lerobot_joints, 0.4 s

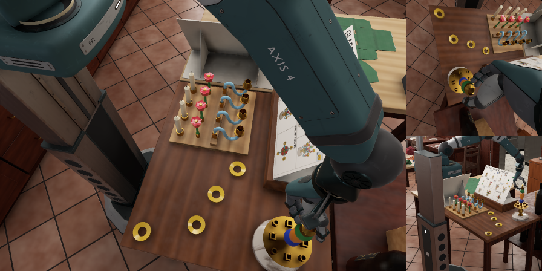R joints 21 66 67 46 -148, 639 -250 293, 37 -48 -80, -48 63 -60, 40, tips 15 19 124, 21 75 125, 4 74 125. Torso joints 936. Base. Camera 476 -380 799, -15 50 -86, 98 21 -5
{"j1.pos": 20.6, "j2.pos": 65.9, "j3.pos": 67.5, "j4.pos": 46.4, "j5.pos": -148.0, "grip.pos": 42, "thumb_x.pos": 15.3, "thumb_y.pos": 19.1, "thumb_z.pos": 124.1, "index_x.pos": 20.9, "index_y.pos": 74.7, "index_z.pos": 125.4, "middle_x.pos": 3.8, "middle_y.pos": 74.4, "middle_z.pos": 125.2, "t1.pos": 936.0, "forward.pos": 0.0, "left.pos": 0.0, "turn_left.pos": 0.0}

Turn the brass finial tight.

{"j1.pos": 21.5, "j2.pos": 64.3, "j3.pos": 70.7, "j4.pos": 44.7, "j5.pos": -167.6, "grip.pos": 37, "thumb_x.pos": 15.3, "thumb_y.pos": 20.2, "thumb_z.pos": 124.1, "index_x.pos": 20.9, "index_y.pos": 73.7, "index_z.pos": 125.4, "middle_x.pos": 3.8, "middle_y.pos": 73.4, "middle_z.pos": 125.2, "t1.pos": 936.0, "forward.pos": 0.0, "left.pos": 0.0, "turn_left.pos": 0.0}
